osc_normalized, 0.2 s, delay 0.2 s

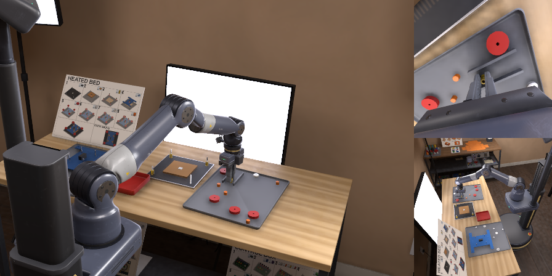R 662 -222 22, 0 0 -100, 97 -26 0, 11. Base. Camera -966 -744 976, 85 33 -42, 37 -93 3

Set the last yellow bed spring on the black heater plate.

[-0.003, 0.003, 0.133, 0.000, 0.000, 0.000, 1.00, 0.000, 0.000, 0.000]
